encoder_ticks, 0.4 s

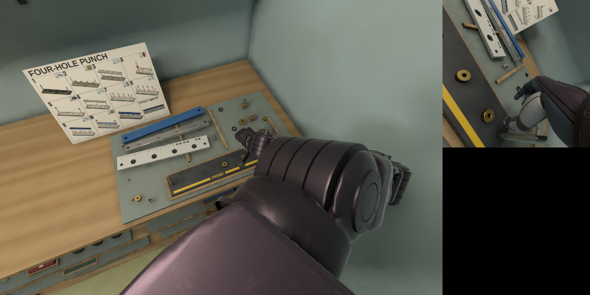R joints -39 42 7 116 1 -50 40, 282 -394 69, -4 -25 -97, 97 -24 2, 25, tips 12 14 105, 13 65 105, 6 37 61, -8 34 54, -18 34 47. Torso joints 815. Base. Head -48 60. Camera 93 -53 719, 33 -37 -87, -75 -67 0
1600,2531,2125,3364,2054,1482,2506,25,12,14,105,13,65,105,6,37,61,-8,34,54,-18,34,47,815,0,0,2048,1498,2733

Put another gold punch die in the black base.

1696,2502,2154,3302,2096,1383,2579,24,12,13,105,13,65,105,6,37,62,-8,34,55,-18,34,48,814,0,0,2048,1500,2732
